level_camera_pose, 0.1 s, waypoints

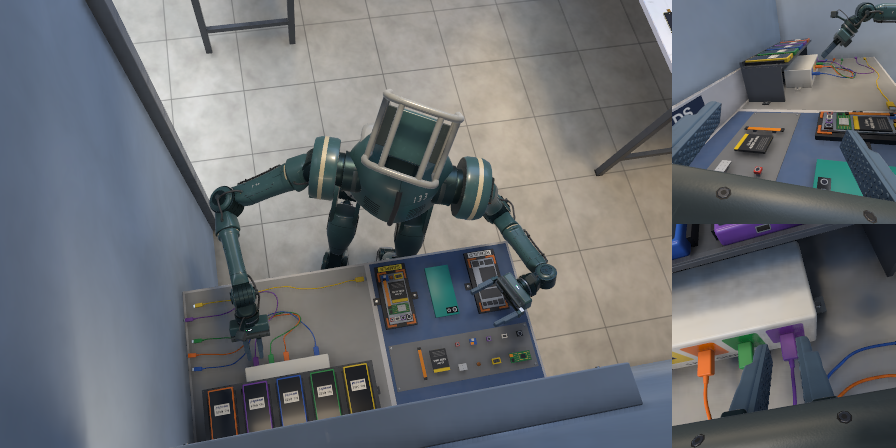R -162 1591 141, 13 69 -71, -98 0 -18, 24. L 523 1515 276, -90 7 -44, -39 35 85, 110. Base. Camera 2515, 5 94 33, 100 -5 0
R459898285513569429402500482024 L631879319410507456461535585110 B500500500

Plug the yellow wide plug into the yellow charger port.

R468891299530569435409500458024
